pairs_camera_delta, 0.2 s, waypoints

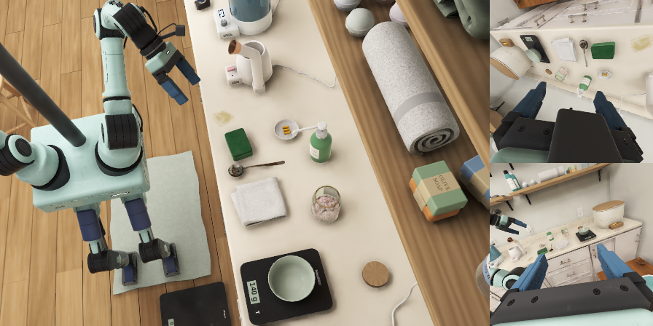R -599 129 1077, 100 2 8, 2 90 -43, 94. L -151 -196 1250, 59 70 40, 23 -62 75, 94. Camera 1258, -10 -51 -85

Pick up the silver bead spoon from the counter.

R: position x=-3 y=-16 z=-31 rotation rx=+0.1 ry=+0.0 rz=+0.0 | L: position x=-2 y=-16 z=-30 rotation rx=+0.1 ry=+0.0 rz=-0.1
